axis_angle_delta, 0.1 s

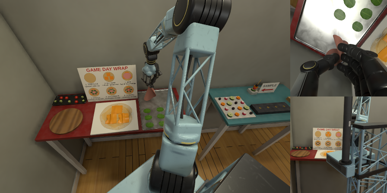R 602 -353 195, 0 -2 -100, 3 100 -2, 0, tips 0 -9 174, 30 6 175, 0 14 178, -30 6 176. Base. Camera 4 153 839, 56 -43 -71, -60 -80 0

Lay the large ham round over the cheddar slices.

position: -0.9 4.9 0.8; rotation: 0.41 0.88 0.24 0.2; gripper: 0.0; thumb: 0.0 0.7 -0.3; index: 0.0 0.0 0.0; middle: 0.0 -0.9 -0.3; ring: 0.0 0.0 0.0
base: 0.0 0.0 0.0
